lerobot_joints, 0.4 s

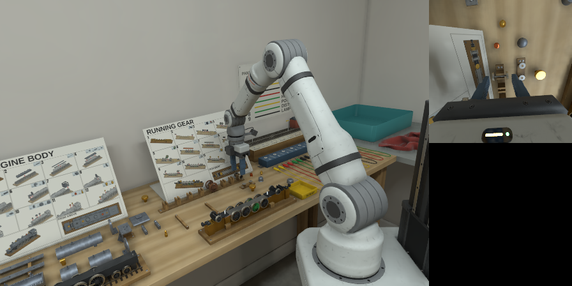R joints 58 32 100 0 48 83, 343 -461 914, 0 0 -100, -63 78 0, 49. Torso joints 466. Base. Camera 289 590 1403, 13 -94 -33, -99 -11 -9
{"j1.pos": 58.5, "j2.pos": 31.6, "j3.pos": 100.4, "j4.pos": -0.1, "j5.pos": 48.2, "j6.pos": 82.9, "grip.pos": 45, "t1.pos": 465.7, "forward.pos": 0.0, "left.pos": 0.0, "turn_left.pos": 0.0}

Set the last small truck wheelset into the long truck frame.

{"j1.pos": 58.5, "j2.pos": 32.9, "j3.pos": 100.7, "j4.pos": -0.1, "j5.pos": 46.8, "j6.pos": 82.8, "grip.pos": 42, "t1.pos": 465.7, "forward.pos": 0.0, "left.pos": 0.0, "turn_left.pos": 0.0}
